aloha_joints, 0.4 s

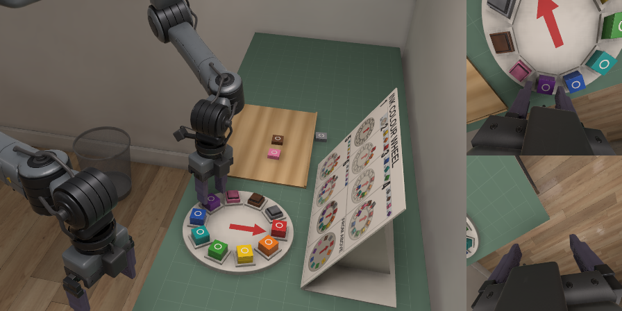R joints -14 -1 3 112 -1 -97 -2, 349 -259 957, 0 0 -100, 0 -100 0, 94. L joints -5 17 -28 94 -56 -75 70, 293 133 856, 0 0 -100, -24 -97 0, 46. Torso joints 643. Base. Camera 790 -589 1641, -41 68 -61, 85 53 2
[-0.089, 0.295, -0.482, 1.642, -0.972, -1.309, 1.229, 0.49, -0.248, -0.013, 0.044, 1.950, -0.014, -1.701, -0.032, 1.00, 0.643, 0.000, 0.000, 0.000]

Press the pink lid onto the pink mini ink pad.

[-0.178, 0.291, -0.181, 1.693, -1.146, -1.297, 1.286, 0.49, -0.248, -0.013, 0.044, 1.951, -0.014, -1.702, -0.032, 1.00, 0.643, 0.000, 0.000, 0.000]
